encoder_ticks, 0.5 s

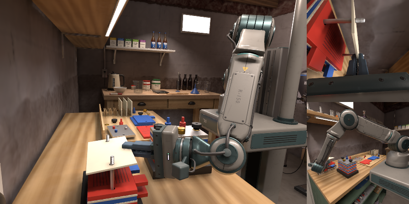R joints -55 62 -8 87 -88 78 55, 609 311 987, 83 -56 -8, 11 0 99, 3. Torso joints 590. Base. Camera 680 756 1180, -28 -95 -17, -96 27 4
1420,2757,1961,3033,1051,2933,2673,3,590,0,0,2048

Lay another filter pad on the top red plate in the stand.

1428,2792,1971,3013,1060,2916,2669,0,590,0,0,2048
